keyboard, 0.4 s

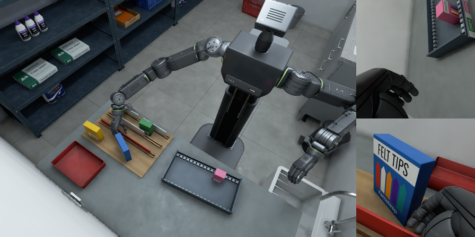R -238 1068 605, 39 89 -24, -53 0 -85, 17, tips 13 24 104, 18 54 106, 3 54 105, -10 55 102, -23 57 92. L 586 905 325, 14 86 -48, 95 2 32, 65, tips 12 0 105, 18 -78 105, 3 -78 106, -10 -78 102, -23 -79 90. Base. Camera 1121, 5 83 56, 100 -6 0

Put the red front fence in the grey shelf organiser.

R> f1 x3 thumb 0 3 0 index 0 -4 0 middle 0 -3 1 ring 0 -3 0 little 0 -3 0
